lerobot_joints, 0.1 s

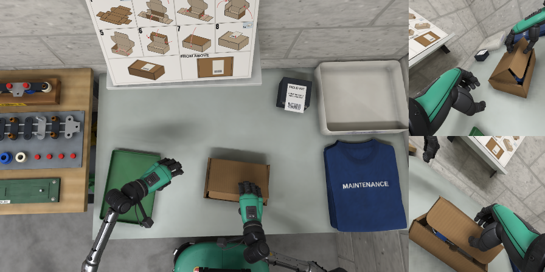R joints 43 27 -56 122 -3 -85 58, 506 -20 147, 39 3 -92, 92 6 39, 39, tips 15 21 124, 21 78 125, 4 74 125, -13 73 122, -28 75 109. L joints 47 58 -32 97 96 -57 -26, 554 221 189, 13 -31 -94, -67 68 -31, 40, tips 15 -19 125, 21 -75 126, 4 -74 125, -12 -75 121, -27 -77 109. Torso joints 271. Base. Camera 494 112 1211, 20 1 -98, 3 -100 0
{"right_j1.pos": 43.3, "right_j2.pos": 26.5, "right_j3.pos": -55.6, "right_j4.pos": 121.7, "right_j5.pos": -2.8, "right_j6.pos": -85.1, "right_j7.pos": 58.0, "right_grip.pos": 41, "right_thumb_x.pos": 14.9, "right_thumb_y.pos": 21.2, "right_thumb_z.pos": 124.2, "right_index_x.pos": 20.7, "right_index_y.pos": 77.6, "right_index_z.pos": 125.4, "right_middle_x.pos": 4.0, "right_middle_y.pos": 73.5, "right_middle_z.pos": 125.2, "right_ring_x.pos": -12.6, "right_ring_y.pos": 73.4, "right_ring_z.pos": 121.9, "right_little_x.pos": -27.8, "right_little_y.pos": 75.3, "right_little_z.pos": 109.5, "left_j1.pos": 47.0, "left_j2.pos": 58.4, "left_j3.pos": -32.2, "left_j4.pos": 96.9, "left_j5.pos": 96.5, "left_j6.pos": -57.1, "left_j7.pos": -25.9, "left_grip.pos": 42, "left_thumb_x.pos": 15.1, "left_thumb_y.pos": -19.4, "left_thumb_z.pos": 124.5, "left_index_x.pos": 21.2, "left_index_y.pos": -74.6, "left_index_z.pos": 125.7, "left_middle_x.pos": 4.0, "left_middle_y.pos": -74.5, "left_middle_z.pos": 125.0, "left_ring_x.pos": -12.5, "left_ring_y.pos": -75.1, "left_ring_z.pos": 121.5, "left_little_x.pos": -27.2, "left_little_y.pos": -77.5, "left_little_z.pos": 109.3, "t1.pos": 270.6, "forward.pos": 0.0, "left.pos": 0.0, "turn_left.pos": 0.0}

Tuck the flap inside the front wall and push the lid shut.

{"right_j1.pos": 42.6, "right_j2.pos": 27.1, "right_j3.pos": -56.4, "right_j4.pos": 121.8, "right_j5.pos": -5.4, "right_j6.pos": -83.4, "right_j7.pos": 59.0, "right_grip.pos": 45, "right_thumb_x.pos": 14.8, "right_thumb_y.pos": 18.1, "right_thumb_z.pos": 124.2, "right_index_x.pos": 20.7, "right_index_y.pos": 75.2, "right_index_z.pos": 125.4, "right_middle_x.pos": 3.9, "right_middle_y.pos": 76.2, "right_middle_z.pos": 125.1, "right_ring_x.pos": -12.6, "right_ring_y.pos": 76.3, "right_ring_z.pos": 121.9, "right_little_x.pos": -27.8, "right_little_y.pos": 78.0, "right_little_z.pos": 109.4, "left_j1.pos": 47.0, "left_j2.pos": 58.3, "left_j3.pos": -32.2, "left_j4.pos": 96.7, "left_j5.pos": 96.5, "left_j6.pos": -57.1, "left_j7.pos": -26.0, "left_grip.pos": 42, "left_thumb_x.pos": 15.2, "left_thumb_y.pos": -19.1, "left_thumb_z.pos": 124.5, "left_index_x.pos": 21.2, "left_index_y.pos": -74.6, "left_index_z.pos": 125.7, "left_middle_x.pos": 4.0, "left_middle_y.pos": -74.6, "left_middle_z.pos": 124.9, "left_ring_x.pos": -12.5, "left_ring_y.pos": -74.9, "left_ring_z.pos": 121.5, "left_little_x.pos": -27.3, "left_little_y.pos": -77.3, "left_little_z.pos": 109.3, "t1.pos": 270.5, "forward.pos": -0.1, "left.pos": 0.2, "turn_left.pos": 0.0}
